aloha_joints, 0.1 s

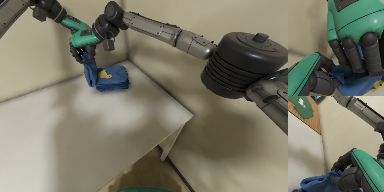R joints 106 -4 -85 50 125 -48 -61, 591 240 180, 23 35 -91, -16 93 32, 3, tips 14 39 124, 21 58 126, 4 57 126, -13 51 122, -28 54 109. L joints 100 34 -60 48 93 -85 -59, 691 261 180, 12 10 -99, -36 93 5, 0, tips 16 -45 121, 21 -60 125, 5 -60 124, -12 -56 122, -28 -58 109. Torso joints 168. Base. Head 0 34. Camera 185 0 408, 68 0 -74, 0 -100 0
[1.752, 0.601, -1.041, 0.835, 1.625, -1.478, -1.038, 0.00, 0.016, -0.045, 0.121, 0.021, -0.060, 0.125, 0.005, -0.060, 0.124, -0.012, -0.056, 0.122, -0.028, -0.058, 0.109, 1.853, -0.070, -1.486, 0.873, 2.174, -0.831, -1.062, 0.04, 0.014, 0.039, 0.124, 0.021, 0.058, 0.126, 0.004, 0.057, 0.126, -0.013, 0.051, 0.122, -0.028, 0.054, 0.109, 0.168, 0.000, 0.000, 0.000, -0.001, 0.601]

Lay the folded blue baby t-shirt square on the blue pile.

[1.762, 0.564, -1.047, 0.805, 1.618, -1.476, -1.028, 0.00, 0.017, -0.057, 0.116, 0.021, -0.048, 0.121, 0.005, -0.056, 0.123, -0.013, -0.057, 0.122, -0.028, -0.059, 0.109, 1.853, -0.046, -1.479, 0.877, 2.175, -0.862, -1.074, 0.00, 0.016, 0.048, 0.121, 0.021, 0.051, 0.124, 0.004, 0.055, 0.124, -0.013, 0.052, 0.122, -0.028, 0.054, 0.109, 0.167, 0.000, 0.000, 0.000, -0.001, 0.601]
